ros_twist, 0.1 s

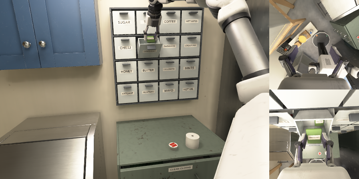R 599 -557 1440, 44 -44 -78, -70 -71 0, 46. L 564 247 1434, 0 0 -100, 0 -100 0, 96. Camera 119 213 1363, 60 -76 -24, -79 -61 -4

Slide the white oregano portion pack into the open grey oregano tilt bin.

right_twist: {linear: {x: 0.093, y: -0.097, z: -0.116}, angular: {x: -0.18, y: -0.17, z: -0.08}}
right_gripper: {position: 0.037}
left_twist: {linear: {x: 0.000, y: 0.000, z: 0.000}, angular: {x: 0.00, y: 0.00, z: 0.00}}
left_gripper: {position: 0.096}
